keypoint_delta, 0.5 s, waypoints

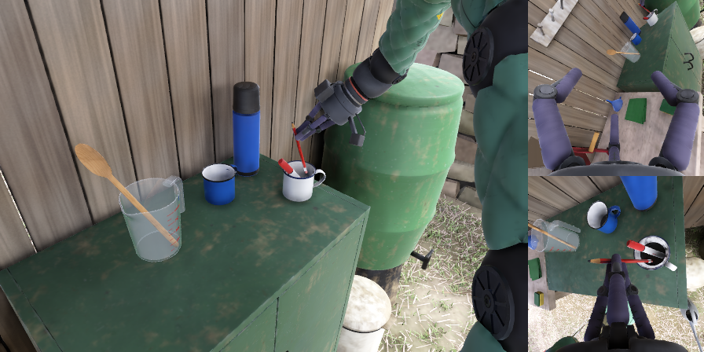R 96 391 771, -66 74 16, 34 11 93, 7. L -240 218 -65, 6 16 99, 92 37 -11, 102. Camera 595, 1 55 83, 100 -2 0

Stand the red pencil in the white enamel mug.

R500573501503501507498499493 L500500500500500501500500501
